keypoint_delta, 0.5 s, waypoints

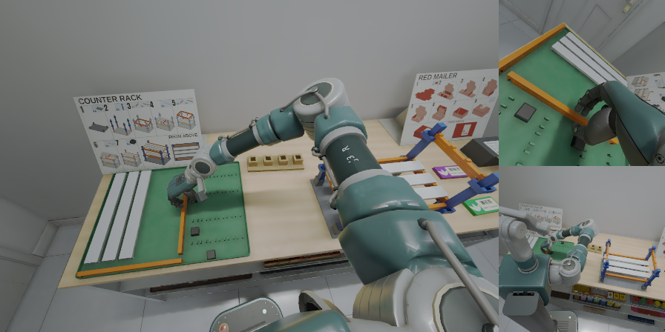R -220 613 317, 0 100 -1, -99 0 -14, 19, tips 15 30 124, 23 64 126, 6 64 125, -10 41 66, -22 39 59. Base. Head -19 52. Camera 1534, 0 79 61, 100 0 0

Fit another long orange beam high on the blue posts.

R479519492505499502496499501t500500500m500500500r500500500l500500500 B500500500
